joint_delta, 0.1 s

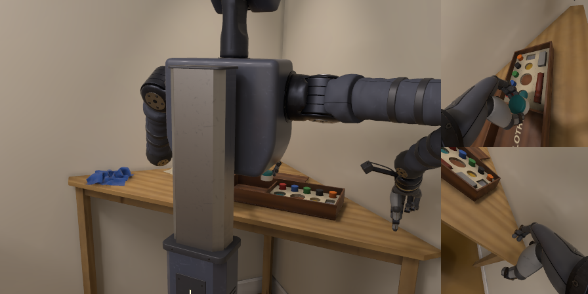R joints 75 113 -120 135 21 -29 60, 291 -408 92, 0 0 -100, 100 0 0, 71, tips 15 4 124, 24 90 125, 6 90 125, -10 41 66, -21 39 60. L joints 33 28 -46 114 43 -76 5, 472 44 119, 0 0 -100, -64 77 0, 37, tips 15 -20 124, 24 -72 125, 6 -71 125, -10 -43 56, -22 -42 50. Torso joints 748. Base. Camera -849 -402 550, 87 42 -24, 44 -90 1

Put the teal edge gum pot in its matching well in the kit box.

R500500500500500501500499t500500500i500500500r500500500l500500500 L516452490463441485556485t501483497i499510498m500507498r500500500l500500500 B500500500
